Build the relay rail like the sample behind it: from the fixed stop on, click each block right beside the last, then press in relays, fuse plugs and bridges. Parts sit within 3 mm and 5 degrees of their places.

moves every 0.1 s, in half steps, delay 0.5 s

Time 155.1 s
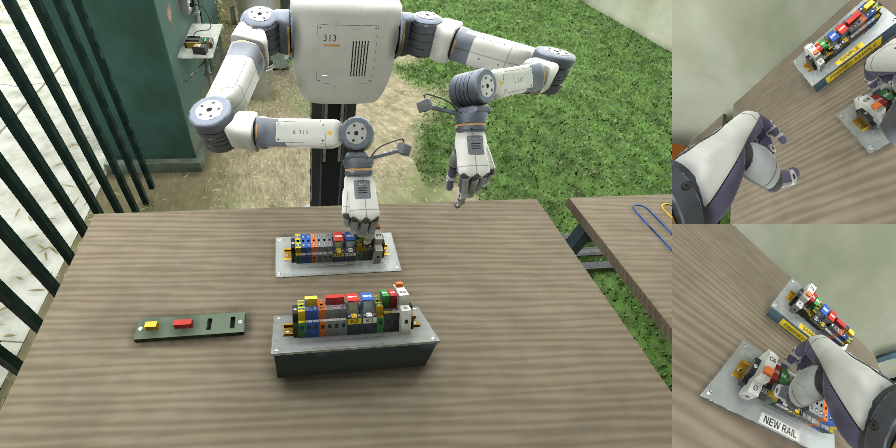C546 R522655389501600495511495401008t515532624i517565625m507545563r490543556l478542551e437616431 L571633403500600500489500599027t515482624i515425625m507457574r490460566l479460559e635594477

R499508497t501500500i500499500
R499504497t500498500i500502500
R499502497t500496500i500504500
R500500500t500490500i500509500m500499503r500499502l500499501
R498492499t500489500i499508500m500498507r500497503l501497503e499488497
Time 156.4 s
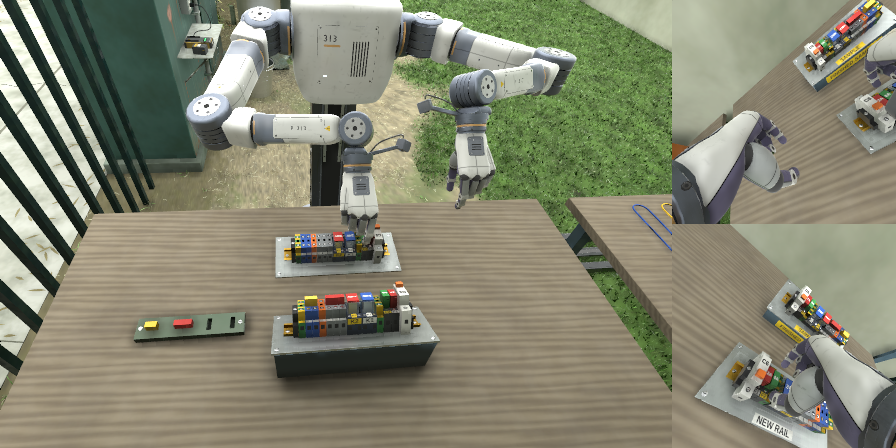C546 R519649387500600496511496401025t515518624i516574625m507543571r490541561l478539556e432611431 L572634402500600500489500599027t515482624i515425625m507457574r490460566l479460559e635594477

R384506432500502500500r500499501e447494527
R385506430r500499501l500499501e459494522
R385508430502502501500e468494518
R384508432e476492514
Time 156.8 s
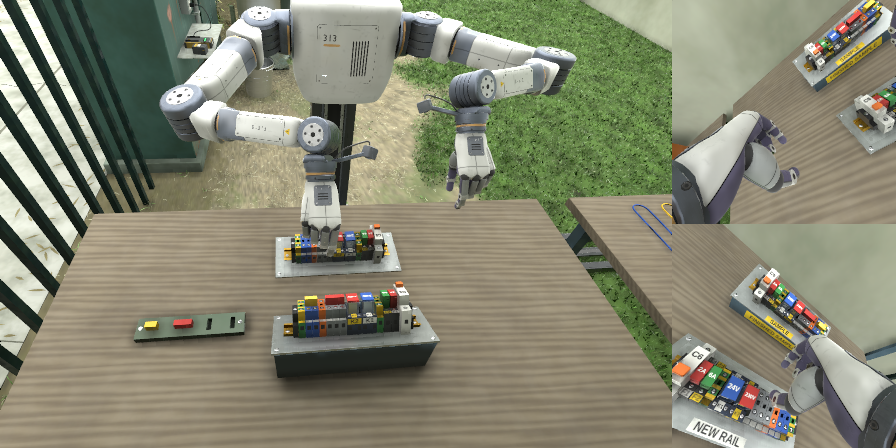C546 R496649373500600498510498401024t515520624i516574625m506544574r490541564l478540558e417610436 L571634402500600500489500599027t515482624i515425625m507457574r490460566l479460559e635594477

R384506432500502500500
R387506432500502500500
R391506434
R401506440500502500500
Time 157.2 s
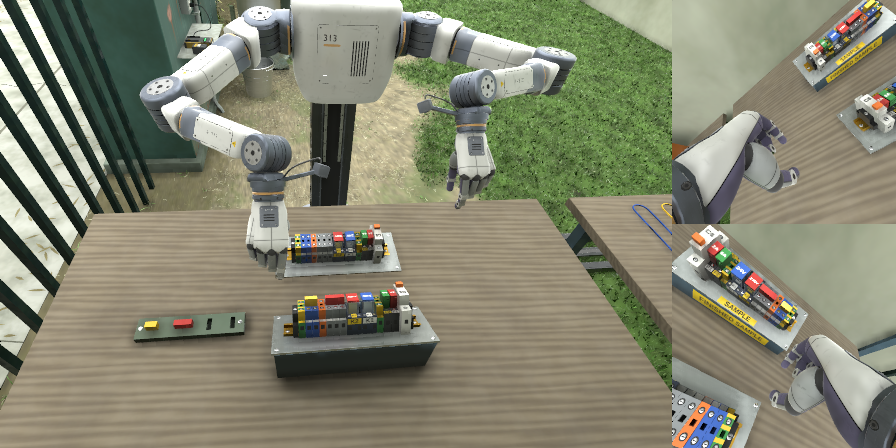C546 R471650359500600498509498400024t515520624i516574625m506544574r490540566l479539559e408608441 L571634402500600500489500599027t515482624i515425625m507457574r490460566l479460559e635594477

R424504455
R450502471
R474500485
hold
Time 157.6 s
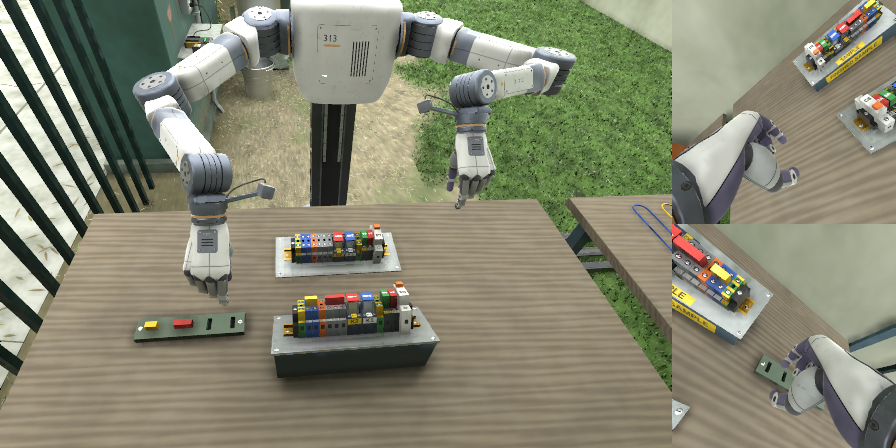C546 R447652344500600500508500400024t515520624i516574625m506544574r490540566l479539559e407607442 L571634402500600500489500599027t515482624i515425625m507457574r490460566l479460559e635594477

hold
hold
hold
R501512498500498500500t500504500i499496500
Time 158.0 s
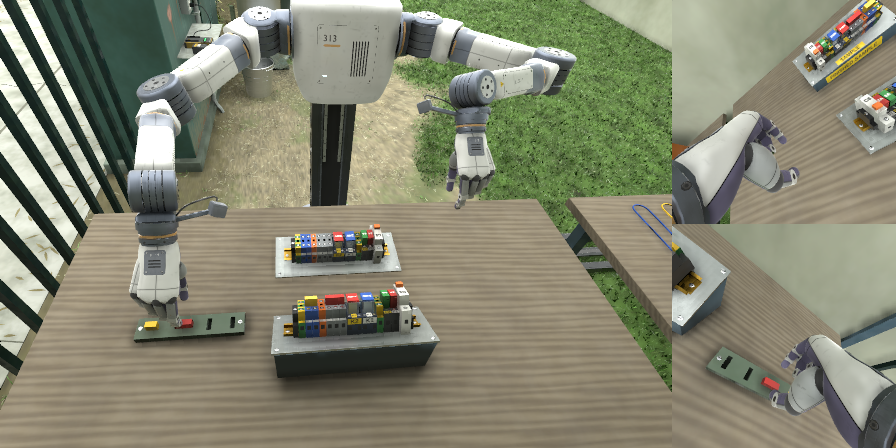C546 R433653336500600500507500400024t515520624i516574625m506544574r490540566l479539559e410607440 L571634402500600500489500599027t515482624i515425625m507457574r490460566l479460559e635594477

R503524499502496501500
R503532499502494501500
R503532499500494500500t500503500i500495500
R500532500t500503500
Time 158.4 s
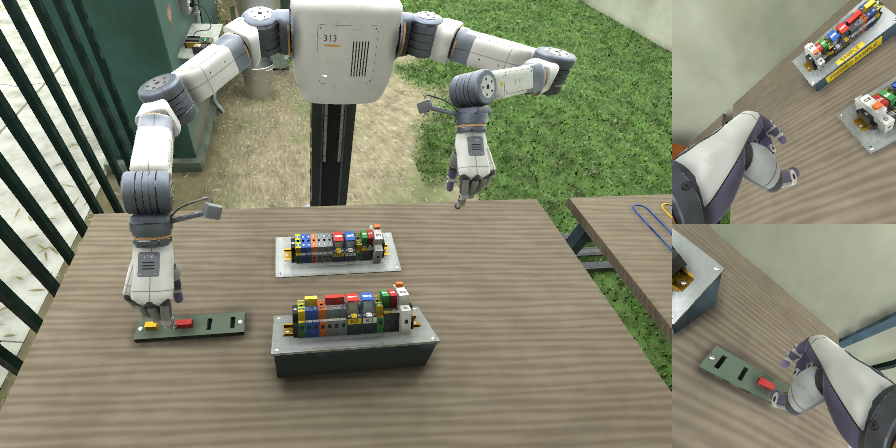C546 R432653336500600500507500400024t515520624i516574625m506544574r490540566l479539559e410607440 L571634402500600500489500599027t515482624i515425625m507457574r490460566l479460559e635594477

R500530500i500495500
R500526500t500503500i500495500
R500520500t500503500i500495500
R500510500t500503500i500495500
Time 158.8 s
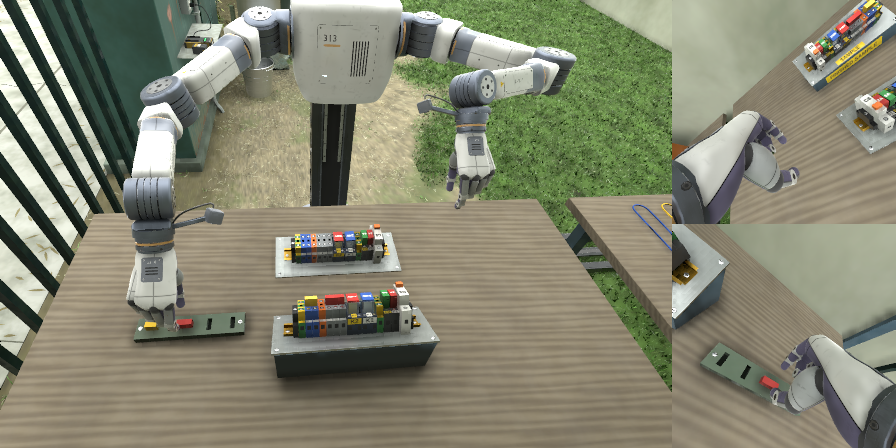C546 R433658335500600500511500401018t515524624i515570625m506544574r490540566l479539559e411610439 L571634402500600500489500599027t515482624i515425625m507457574r490460566l479460559e635594477

Rt500503500i501495500
Rt500504500i501495500
Ri501495500
Rt500504500i500495500
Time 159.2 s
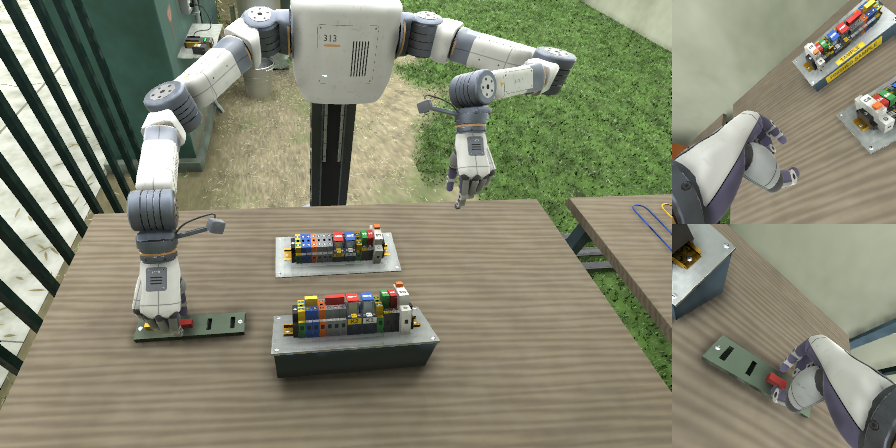C546 R433663335500600500511500401012t515527624i515565625m506544574r490540566l479539559e412612440 L571634402500600500489500599027t515482624i515425625m507457574r490460566l479460559e635594477

Rt500504500i500495500
R500496500t499500500i500498500
R500472500t500504499i501495498m500500499r500500499l500500499e494480499
R503448502t501508497i502491496m500500497r500500497l501500497
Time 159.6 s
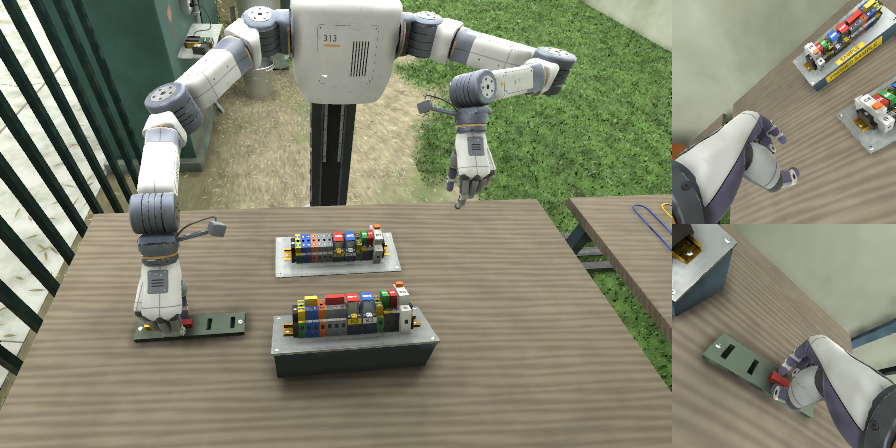C546 R433664335500600500511500401006t515531624i516559626m506544574r490540566l479539559e412612440 L571634402500600500489500599027t515482624i515425625m507457574r490460566l479460559e635594477

R520448514i501493497
R542468531t501508498i501493498m500500497r500500497
R567480551m500500497r500500497l501501497
R585484564t501506499i501493498m500500497
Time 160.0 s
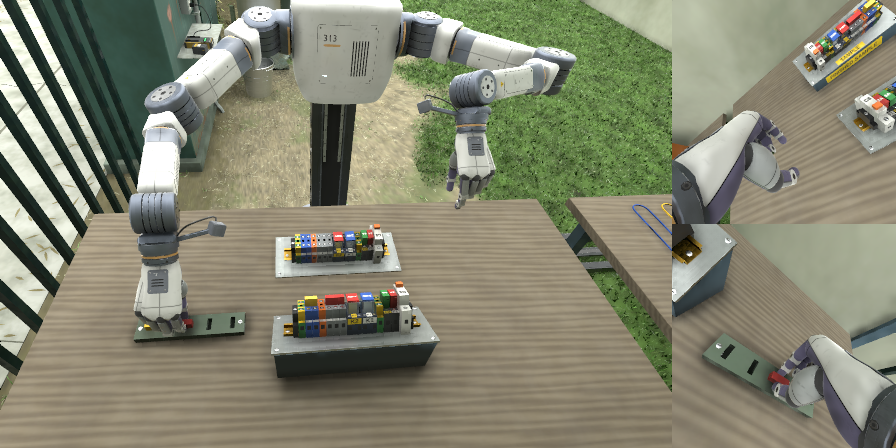C546 R433664335500600500511500401003t515532625i516556626m506544574r490540566l479539559e411611440 L571634402500600500489500599027t515482624i515425625m507457574r490460566l479460559e635594477

R593486571m500500497r500500497
R596486570m500500497r500501498l500501498
R597486571i501494498e497494501
R597486571r499501499l499501499
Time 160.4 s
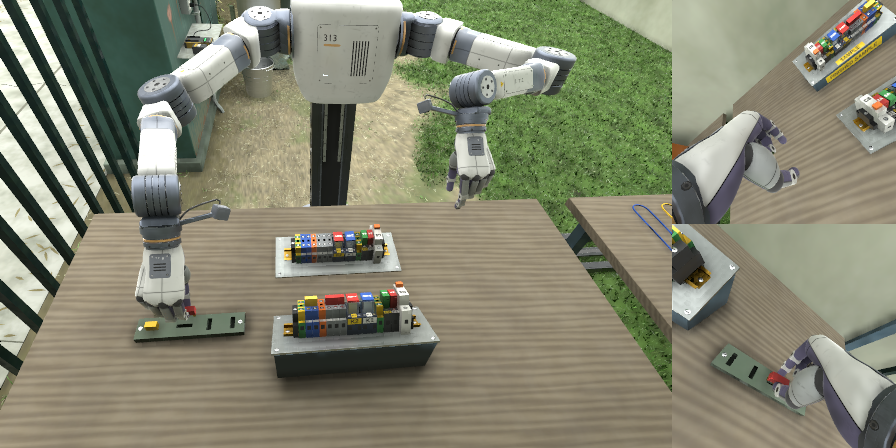C546 R439654340500600500511500401002t515533624i516556625m506544571r490540563l479539557e406608442 L571634402500600500489500599027t515482624i515425625m507457574r490460566l479460559e635594477

R595484572r499501499
R595486572
R596486570
R596488570
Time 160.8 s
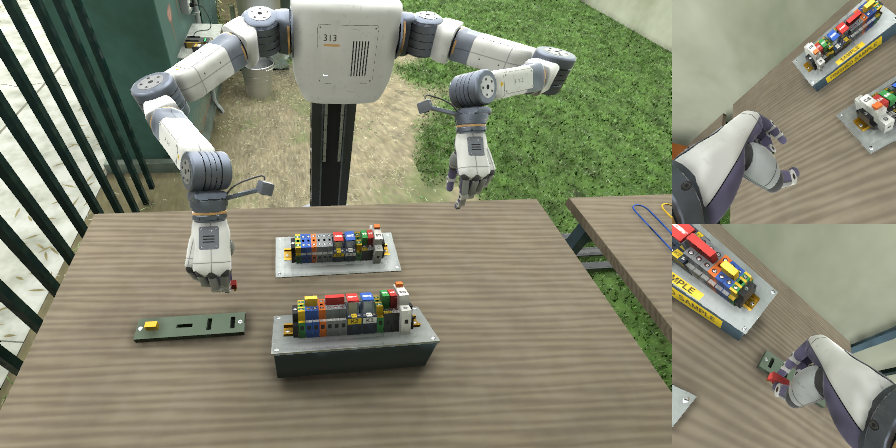C546 R458651354500600500511500401002t515532624i516555626m506544567r491540560l479540553e404608444 L571634402500600500489500599027t515482624i515425625m507457574r490460566l479460559e635594477

R594490569e546498473
R585494564e545496475
R563504546
R539516528
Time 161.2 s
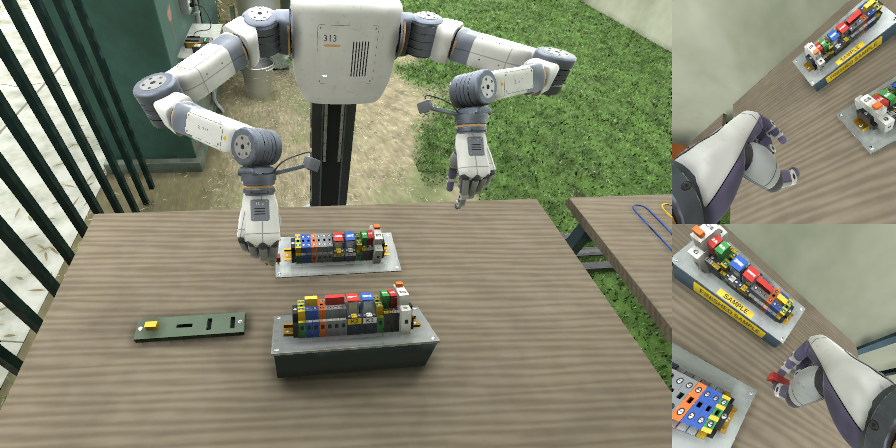C546 R480648371500600500511500401002t515532624i516555626m506544566r490542559l478541553e408609441 L571634402500600500489500599027t515482624i515425625m507457574r490460566l479460559e635594477

R516516512
hold
hold
R500500500
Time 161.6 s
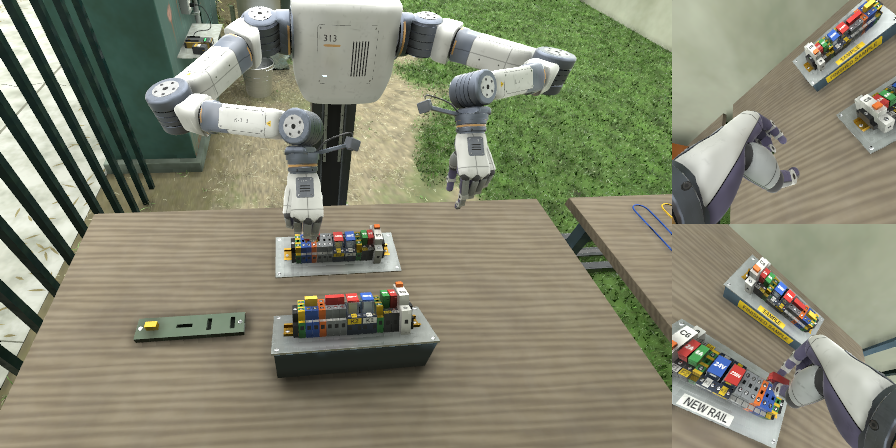C546 R497647383500600500511500401002t515532624i516555626m506544566r490542559l478541553e416609436 L571634402500600500489500599027t515482624i515425625m507457574r490460566l479460559e635594477

hold
hold
hold
R498500499502506501500
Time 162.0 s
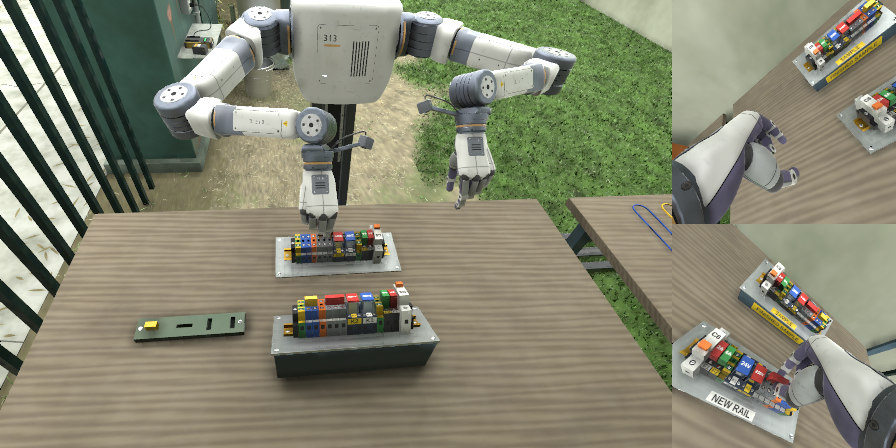C546 R500649385500600500511500401002t515532624i516555626m506544566r490542559l478541553e418610436 L571634402500600500489500599027t515482624i515425625m507457574r490460566l479460559e635594477

R498502499504510500500
R500506500
R500510500500502500500
R500510500
R500510500
hold
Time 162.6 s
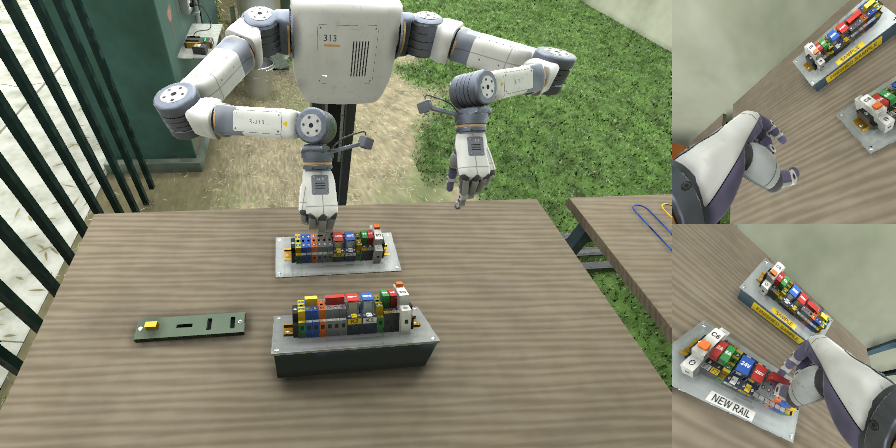C546 R500649385500600502507502400002t515532624i516555626m506544566r490542559l478541553e419610436 L571634402500600500489500599027t515482624i515425625m507457574r490460566l479460559e635594477

hold
hold
R500506500t501509498i501492498m500500499
R500512500i501492497m500501498r500501499l501500499
